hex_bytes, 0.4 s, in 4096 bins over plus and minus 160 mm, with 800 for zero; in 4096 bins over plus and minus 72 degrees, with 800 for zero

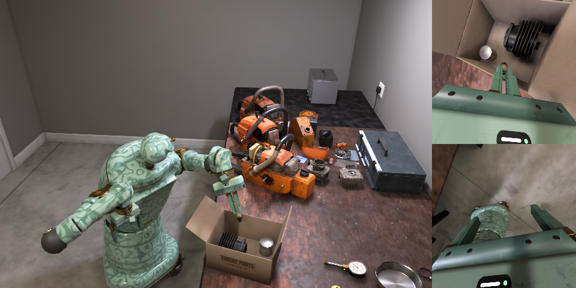R -378 1061 1132, -1 100 1, -69 0 -72, 110. L 70 887 1061, 30 82 -48, -90 41 15, 8. Camera 1897, 0 49 87, 100 1 0

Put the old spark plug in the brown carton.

8008008008008008000008187F9B2480C7FF7F6FEE
